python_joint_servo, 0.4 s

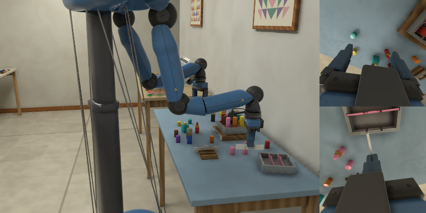R joints 27 5 98 0 -103 4, 420 -389 103, 0 1 -100, -52 -86 -1, 2. L joints -10 15 95 0 -110 10, 513 139 162, 0 0 -100, 0 -100 0, 94. Torso joints 786. Base. Camera -488 -1294 625, 44 86 -27, 89 -46 -1
right.servo_j([0.476, 0.079, 1.718, 0.008, -1.803, 0.070])
right.gripper.move(0.002)
left.servo_j([-0.175, 0.261, 1.664, 0.000, -1.925, 0.176])
left.gripper.move(0.094)
torso.move(0.786)
base.move(0.000, 0.000, 0.000)

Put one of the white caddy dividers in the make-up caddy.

right.servo_j([0.554, 0.333, 1.363, 0.004, -1.692, 0.058])
right.gripper.move(0.000)
left.servo_j([-0.175, 0.261, 1.666, 0.000, -1.926, 0.175])
